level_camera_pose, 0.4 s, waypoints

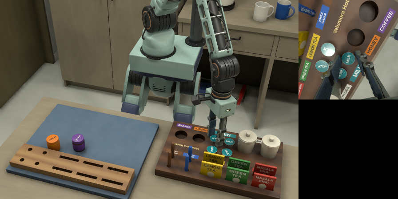R 229 913 969, 0 100 0, -38 0 92, 41. Base. Camera 965, 0 61 79, 100 0 0
R557728492500600500462500592041 B500500500

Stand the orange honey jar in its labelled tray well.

R551721492500600499461501592041 B499500500
